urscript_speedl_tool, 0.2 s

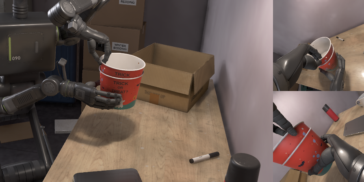R -49 537 1274, 87 4 49, 48 6 -87, 96, tips 16 -23 118, 22 113 120, 4 112 121, -11 109 120, -28 106 101. L -90 425 1262, 20 98 6, -94 21 -28, 0, tips 14 -41 123, 23 -51 125, 6 -50 125, -10 -43 56, -22 -41 51. Camera 1556, 3 39 92, 100 -9 0

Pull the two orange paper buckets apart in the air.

speedl(in_tool([-0.003, 0.000, 0.000, 0.00, 0.00, 0.00]), a=5) # right
rq_move(0) # right
set_thumb([-0.004, 0.000, -0.005]) # right
set_index([0.000, 0.000, 0.000]) # right
set_middle([0.000, 0.000, 0.000]) # right
set_ring([0.000, -0.005, 0.002]) # right
set_little([0.000, 0.000, 0.000]) # right
speedl(in_tool([0.001, 0.000, -0.004, 0.00, 0.00, 0.00]), a=5) # left
rq_move(255) # left
set_thumb([0.000, 0.000, 0.000]) # left
set_index([0.000, 0.000, 0.000]) # left
set_middle([0.000, 0.000, 0.000]) # left
set_ring([0.000, 0.000, 0.000]) # left
set_little([0.000, 0.000, 0.000]) # left
